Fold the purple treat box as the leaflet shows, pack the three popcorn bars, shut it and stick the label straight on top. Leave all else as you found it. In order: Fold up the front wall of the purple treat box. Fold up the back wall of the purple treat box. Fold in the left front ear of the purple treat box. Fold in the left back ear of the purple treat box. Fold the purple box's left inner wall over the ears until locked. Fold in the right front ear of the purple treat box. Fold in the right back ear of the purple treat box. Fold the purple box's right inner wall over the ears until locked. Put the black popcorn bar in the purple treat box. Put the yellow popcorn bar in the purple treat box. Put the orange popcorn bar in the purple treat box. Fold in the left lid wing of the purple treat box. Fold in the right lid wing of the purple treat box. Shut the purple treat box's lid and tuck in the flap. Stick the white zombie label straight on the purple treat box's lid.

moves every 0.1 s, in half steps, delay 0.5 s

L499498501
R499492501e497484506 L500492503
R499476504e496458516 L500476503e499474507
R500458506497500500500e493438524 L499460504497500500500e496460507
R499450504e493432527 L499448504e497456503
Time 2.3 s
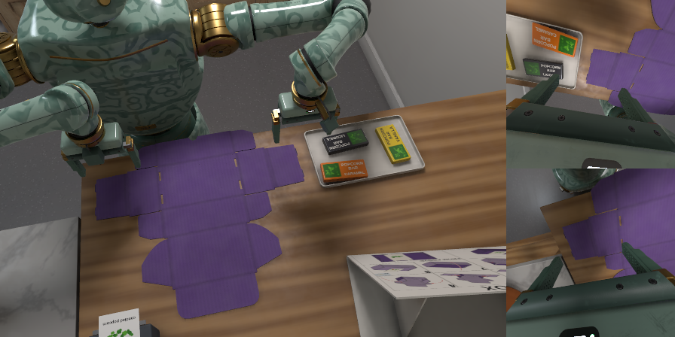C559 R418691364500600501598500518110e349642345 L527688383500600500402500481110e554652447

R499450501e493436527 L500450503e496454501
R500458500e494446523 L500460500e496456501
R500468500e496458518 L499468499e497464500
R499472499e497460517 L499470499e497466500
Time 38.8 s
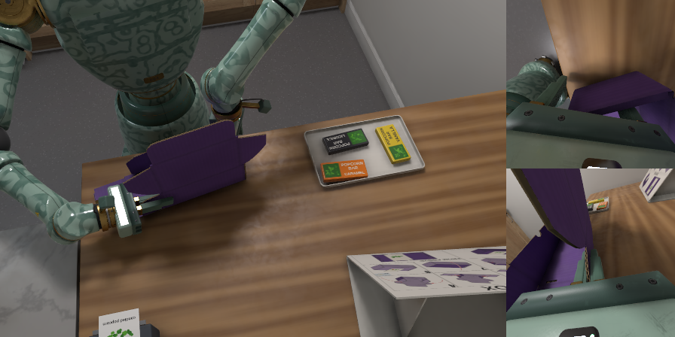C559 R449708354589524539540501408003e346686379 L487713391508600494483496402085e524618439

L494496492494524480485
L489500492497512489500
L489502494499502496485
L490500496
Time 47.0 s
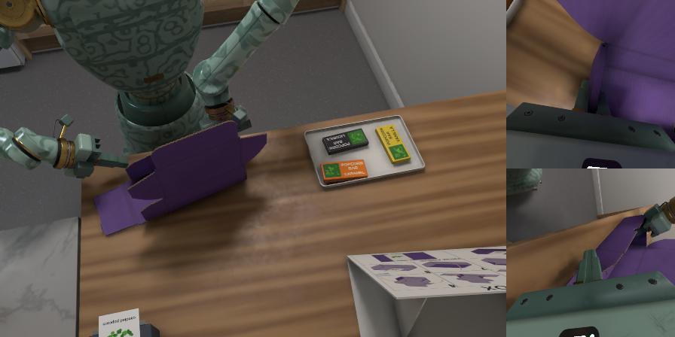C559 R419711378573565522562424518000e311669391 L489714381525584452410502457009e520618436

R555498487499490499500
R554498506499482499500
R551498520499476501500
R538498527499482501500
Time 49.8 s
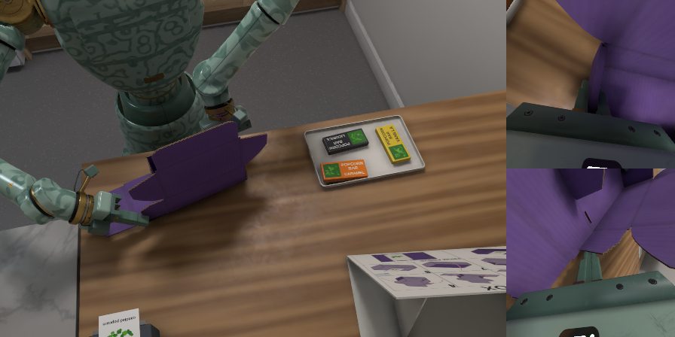C559 R435713341576565506564424504000e335677378 L489714381525584452410502456009e520618435

hold
R501500504
R513498521499500507500
R526498537497502514500
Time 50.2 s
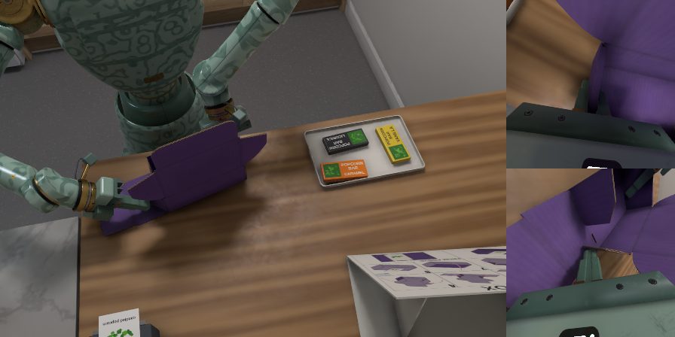C559 R434713351575565514564424511000e332677380 L489714381525584452410502457009e520618435

R537496539497514517500
R541494530499528518500
R544492518500538517500
R541492507500546517500
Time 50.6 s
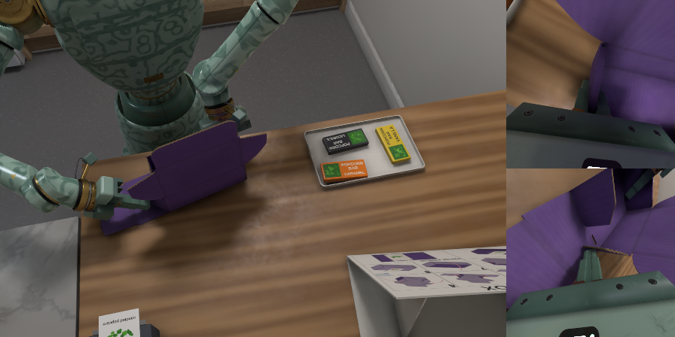C559 R435713352574565514564424511000e332677380 L489714381525584452410502457009e520618435

R534492500503542514500
R527492496501536510500
R523496491501528507500
R521498490503522506500
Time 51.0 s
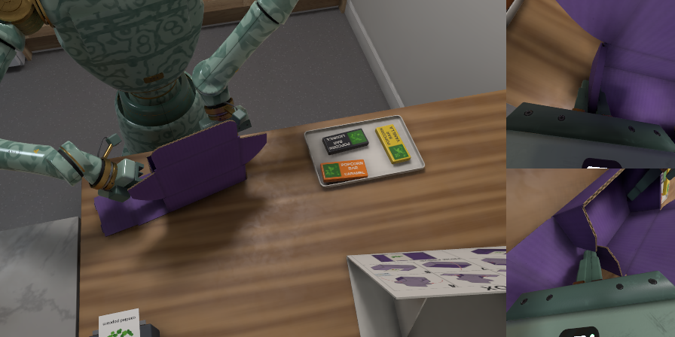C559 R443713359566575503575434503000e336675377 L489714381525584452410502456009e520618435

R514498491501514504500
R503494500
R486478525500496500500
R470456547500492500500
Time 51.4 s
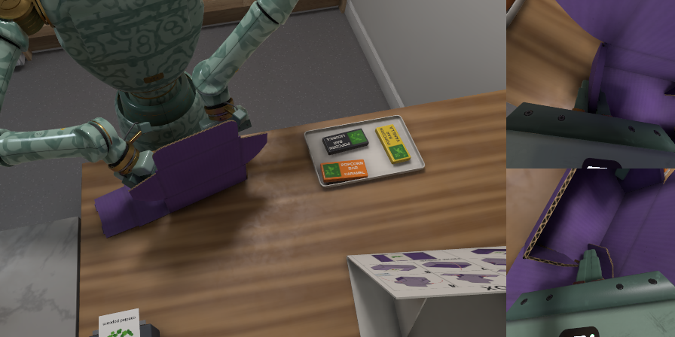C559 R450711359557581485578441479000e347674373 L489714381526584452410502456009e519618435

R446440528500492497500
R425436499497492492500
R409454472497494486500
R402476456497496486500 L500504500497500500500
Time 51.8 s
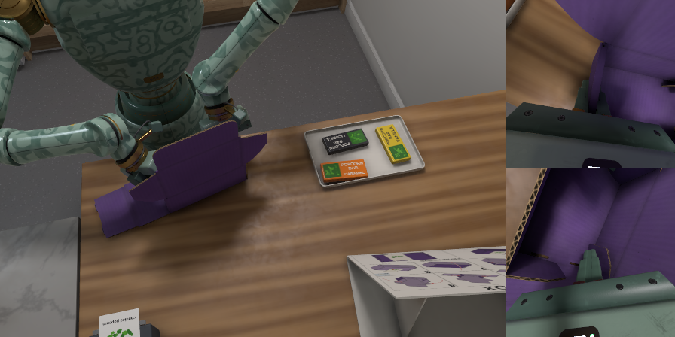C559 R452711358554582481577443472000e352673372 L489714381526584452410502456009e519618435

R398496449497498486500 L501504501493500510500
R399508445497500486500 L503504503489500520500
R405522442497500489500 L503504503490500516500
R409536441496500490500 L501504501
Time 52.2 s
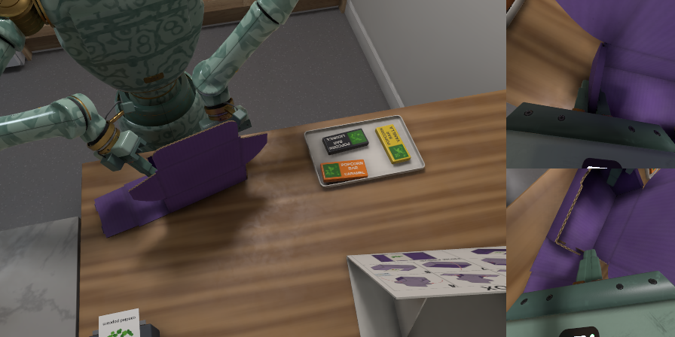C559 R441699363557580483577440477000e339667373 L489714381525584452410502456009e519618435

R418554441497502492500 L500504500
R432566446499502493500
R472566469
R513558496500498500500
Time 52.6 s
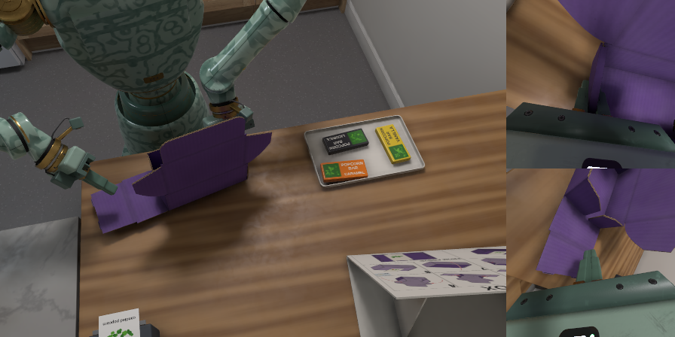C559 R420697352566573482571432480000e316664385 L489714381519584449411493456009e524620439

R542536520499496501500
R551512534500494500500 L500504500499500499500
R535498524 L500504500503500489500
L497504500508500480500
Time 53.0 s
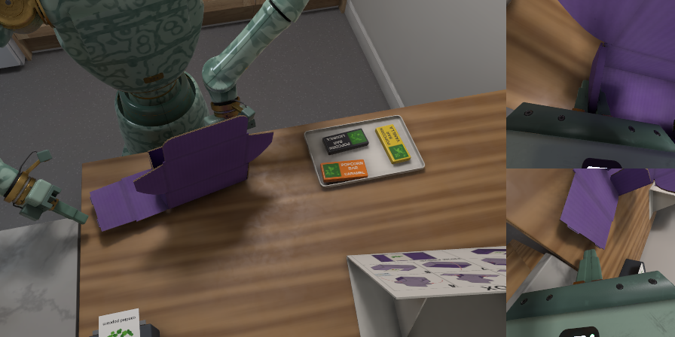C559 R401710339570568480566427481000e307662393 L489714381517584448411491456009e526621440

L494504497504500484500
L496504499500500494500
L499504499
hold
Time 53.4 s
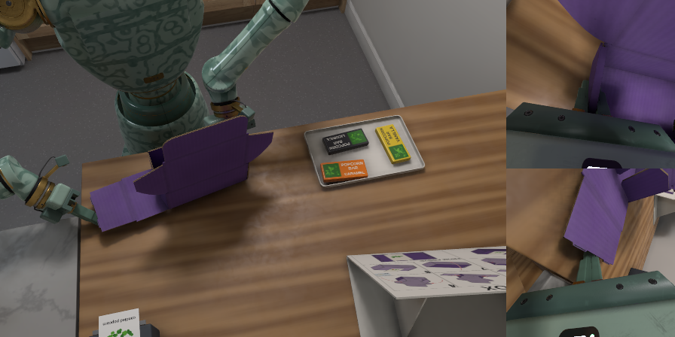C559 R409716343571568483566427483000e310668391 L489714381518584449411492456009e526621439

hold
R521486515500486503500
R541468530500474508500
R544458535501468513500 L499504499497500497500
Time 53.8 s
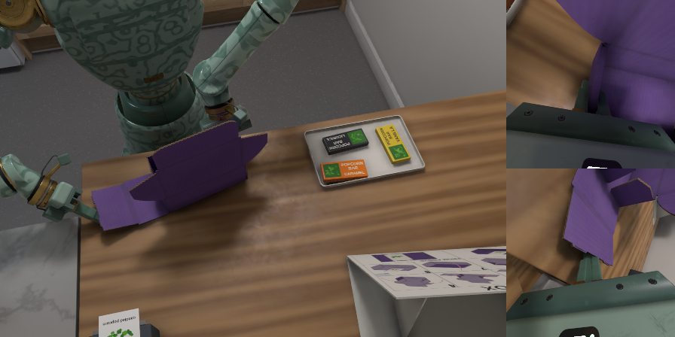C559 R409716343571568483566427483000e311668391 L489714381525584452410502456009e520618436

R537458537506466514510 L499502499
R527460535517464503508
R517462537532464490515
R511464542544470481500
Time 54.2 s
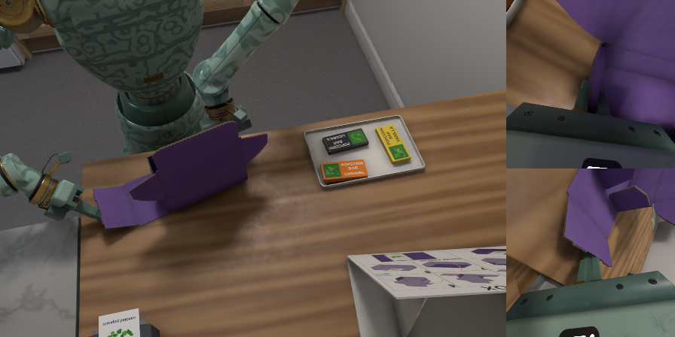C559 R412714345571569487568428488000e312668390 L489714381525584453410502456009e520618436

R510468547549480479535
R509480554555498479500
R509488557558516479538
R517488557561522479500
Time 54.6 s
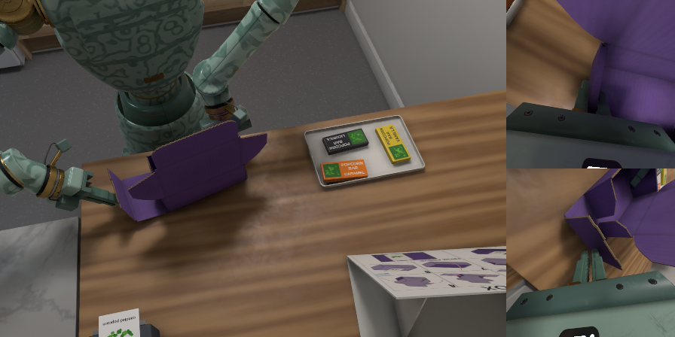C559 R418705352568572511573431499008e319667383 L489714381525584452410502457009e520618435

R530486549559518480506
R547490538544510484500
R561494527525504489500
R568496522514502491500
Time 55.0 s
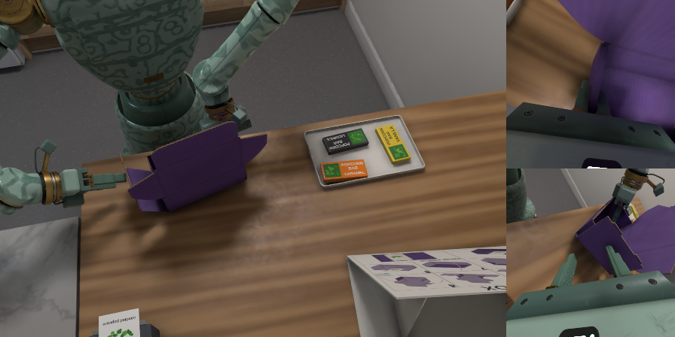C559 R421699362576550541562425476069e322670382 L489714381525584452410502457009e520618436

R569500521508502494496
R564508518506502500500e544516484
R558514515506502506495
R557516514504502507500
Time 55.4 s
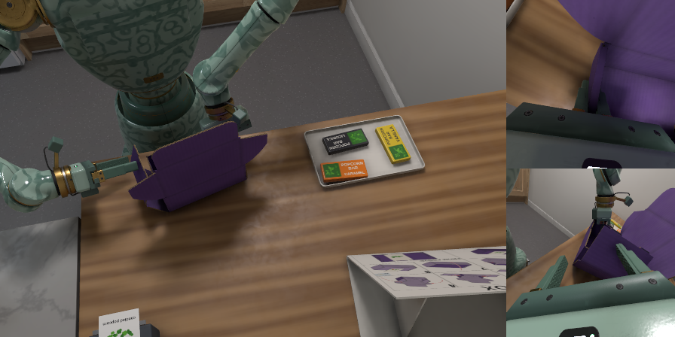C559 R427697371586525545548432445090e321679387 L489714381525584452410502457009e520618436

R554520514504502510495
R541526510506504525500
R524534501507508544496
R508538494510514558500
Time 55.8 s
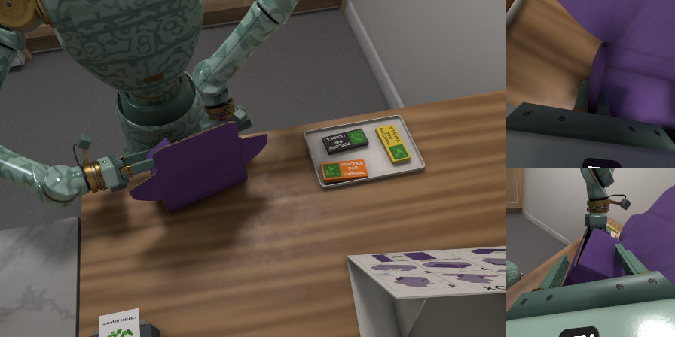C559 R441698376587518545545435438086e331685385 L489714381525584452410502456009e520618435

R499538490512520568500 L496504499499504499500
R493536487512528571500
R489532486510532569500
R484528487507532569500
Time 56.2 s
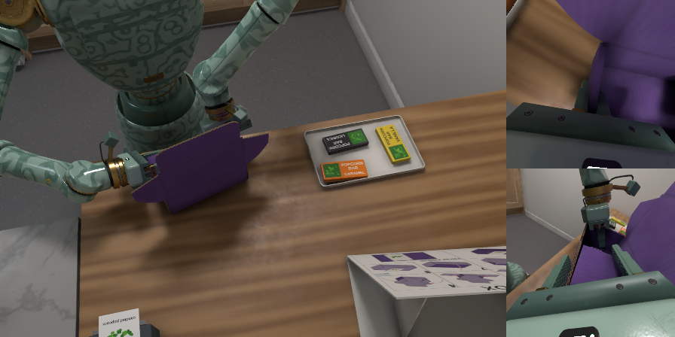C559 R453703379585528544552446434074e339685381 L489714381526584453411502455009e519618435

R483522486499532566500
R479514485487520561500
R474504483478508554503
R476504485476502547500
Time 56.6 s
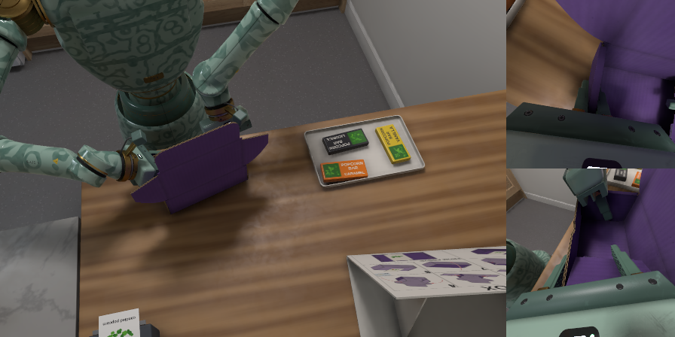C559 R453710377572559536559476423073e344672373 L489714381526584453411502455009e519618435

R479510487480500540500
R483508489485500533500
R483500489486500528500
R482494490490500521500
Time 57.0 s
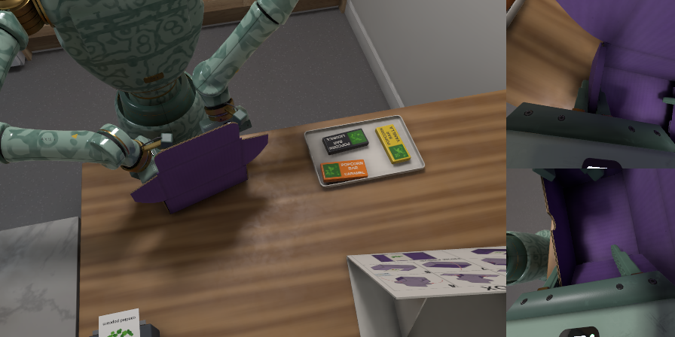C559 R448715373538590520546500411073e355657367 L489714381526584453411502455009e519618435

R482490490493502516500
R480488492493502513500
R482488490493502513500
R483488492493502513500
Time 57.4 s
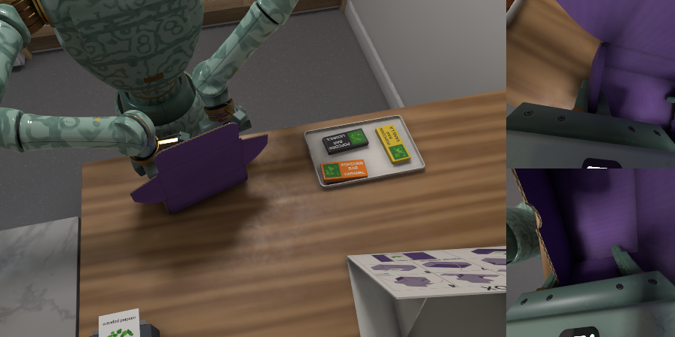C559 R444716371512599507546500411076e367647366 L489714380526584452410502455009e519618435

R484488493494502511500
R489490494496502507500
hold
R493494496499504501500
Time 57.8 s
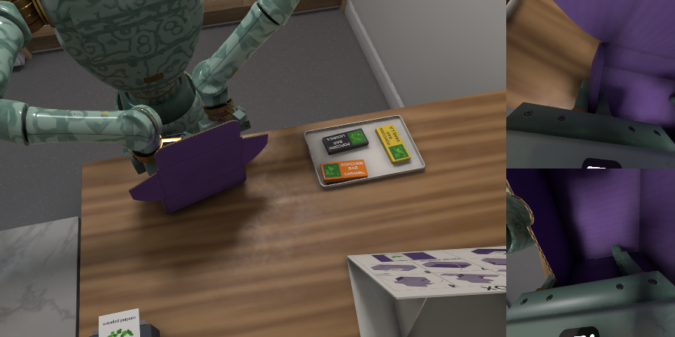C559 R441715369501600501547500411076e371642366 L488714380524583450410499456010e520619435

R494494497499504501500
hold
hold
hold
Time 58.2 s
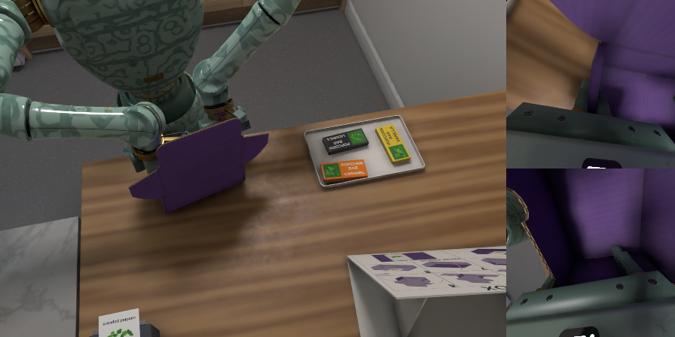C559 R440714368495600498547500412076e373639367 L487714380523583449410498457010e520619436

hold
hold
hold
hold
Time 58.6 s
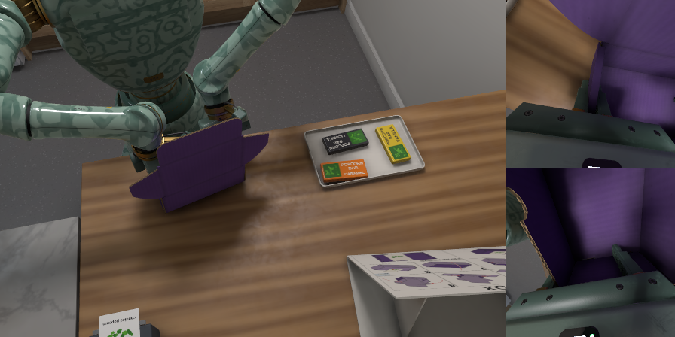C559 R439714368494600497547500412076e374639367 L488714380522583449410498457010e521619436

hold
R483492497501476501515
R470492493503448500500
R470496479497428497500
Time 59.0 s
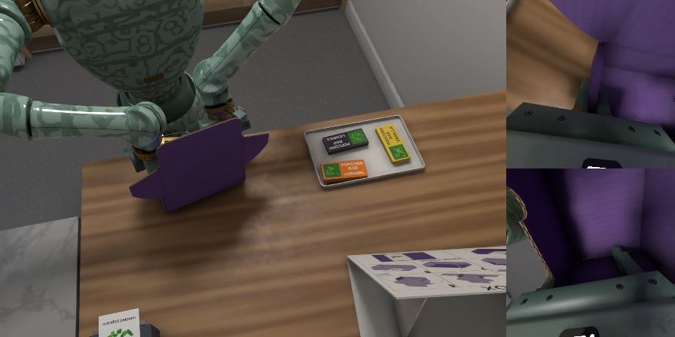C559 R439714368494600497547501412076e374639367 L488714380523583449410498457010e521619436

R476500468490418493492
R487500459477412492500
R494500455466412492483
R503498460456416493500
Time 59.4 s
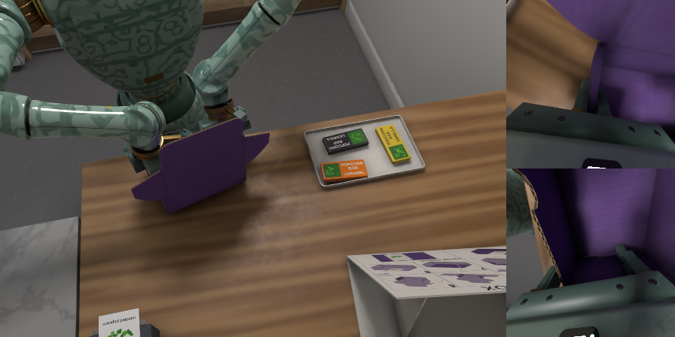C559 R438713368493600497554502416089e374638367 L488714380523583450410498456010e520619436

R506496466452422494484
R508494475453432499500
R508490483458444506484
R511492491470460507500
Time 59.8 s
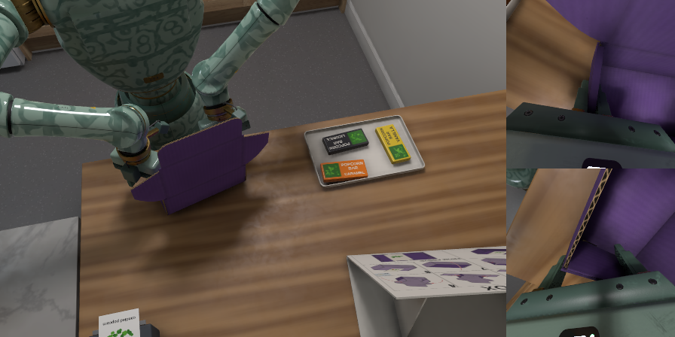C559 R434714362502599484596493472073e367635367 L487714379524583449410499457010e520619435

R510496499482476504483
R511498503
R509500506497498500483
R507500507
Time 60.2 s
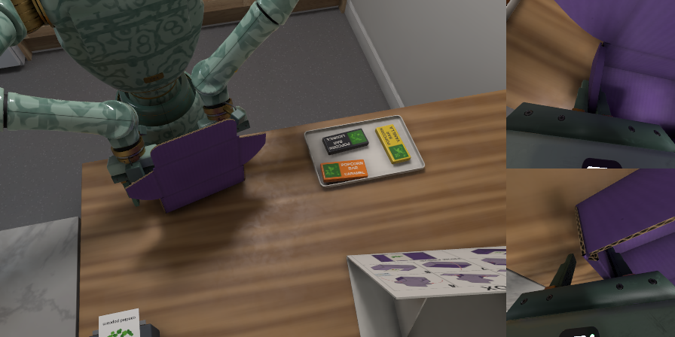C559 R437714355519589458595494531048e364631367 L487713380524583449409500458010e520618435

R500500503500500500483
R499500501
hold
hold
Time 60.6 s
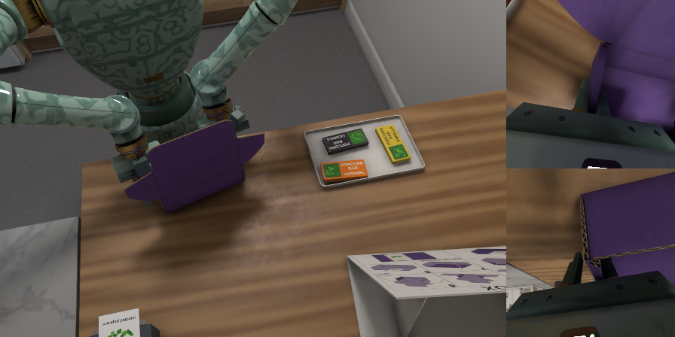C559 R440713355523584451589502546030e368628368 L487714380525583450410501457009e519618435

hold
hold
R496508501499498501507
R497516503
R496522501
